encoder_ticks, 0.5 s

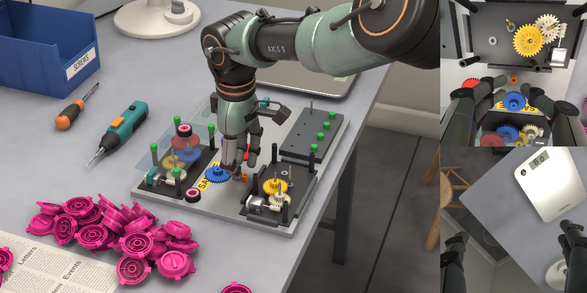R joints 57 -20 19 -11 -77 -70, 622 -18 216, 0 0 -100, 0 100 0, 126, tips 0 -75 146, 12 74 147, -12 74 147. L joints -14 31 83 36 -67 -62, 327 424 45, 4 -6 -100, -54 84 -7, 18, tips 0 18 146, 12 -17 147, -12 -17 146. Torso joints 889. Base. Camera -415 923 735, 69 -43 -59, -55 -83 -4
2694,1816,2261,1919,1166,1249,126,0,-75,146,12,74,147,-12,74,147,1884,2397,2992,2453,1281,1340,18,0,18,146,12,-17,147,-12,-17,146,889,0,0,2048

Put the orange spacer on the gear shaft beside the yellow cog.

2694,1816,2261,1919,1166,1249,126,0,-75,146,12,74,147,-12,74,147,1901,2378,2950,2442,1301,1317,18,0,19,146,12,-17,147,-12,-17,146,889,0,0,2048
